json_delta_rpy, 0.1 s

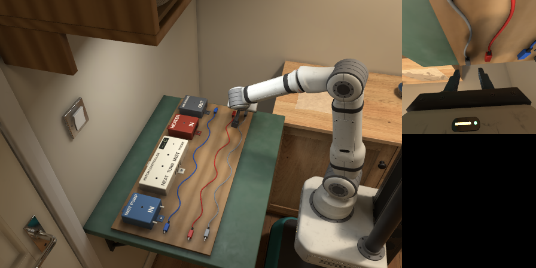R 457 -233 55, -2 -67 -74, 100 -1 -2, 44. Camera 285 866 990, 23 -68 -70, -96 -29 -3

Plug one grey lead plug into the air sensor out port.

{"arm": {"position": {"x": -0.5, "y": -0.1, "z": -7.4}, "rotation": {"roll": 0.0, "pitch": -0.1, "yaw": 0.2}, "grip": 0.29}}
